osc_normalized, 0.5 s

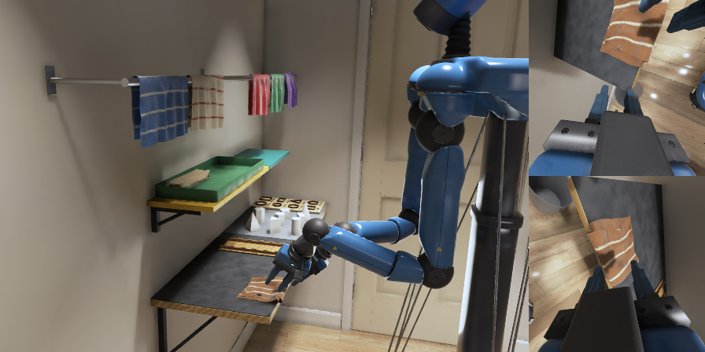R 473 48 826, 73 6 -68, 68 -9 72, 50. L 489 192 861, 53 -19 -83, -85 -11 -52, 31. Base. Camera 213 1439 1468, 24 -95 -22, -97 -25 2

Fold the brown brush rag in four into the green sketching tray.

[0.154, -0.129, 0.094, 0.236, 0.175, -0.022, 0.03, 0.155, -0.073, -0.009, -0.182, 0.367, 0.206, 0.40, 0.000, 0.000, 0.000]
